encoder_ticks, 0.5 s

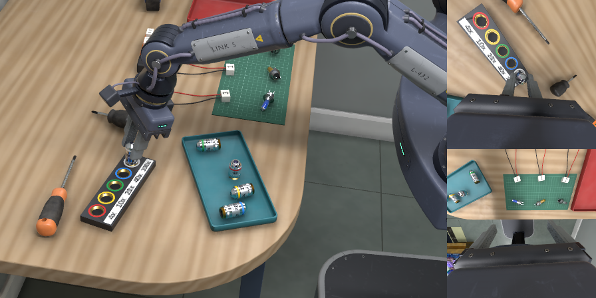R joints -29 22 -3 96 -18 71 33, 423 -88 226, 0 0 -100, 0 -100 0, 110. L joints -11 61 -11 58 -15 49 48, 686 153 53, 26 0 -97, 56 -82 15, 24. Torso joints 534. Camera 519 1147 944, 0 -75 -66, -100 -6 7
1717,2303,2011,3142,1846,2860,2425,110,1927,2742,1927,2709,1874,2605,2594,24,534

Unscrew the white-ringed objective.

1718,2303,2011,3141,1847,2861,2425,110,1874,2757,1800,2705,2036,2599,3229,18,534
